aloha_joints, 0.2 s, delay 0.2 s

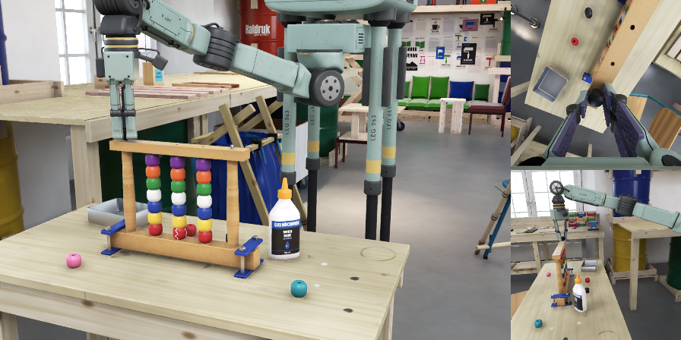R joints 35 107 -88 38 -81 105 -114, 875 -176 252, 0 0 -100, 88 48 0, 24. Torso joints 611. Camera 1731 499 414, -88 -41 -23, -42 91 0
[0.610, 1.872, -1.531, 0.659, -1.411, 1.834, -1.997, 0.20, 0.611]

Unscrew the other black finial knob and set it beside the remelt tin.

[0.600, 1.871, -1.512, 0.638, -1.434, 1.849, -2.860, 0.00, 0.611]
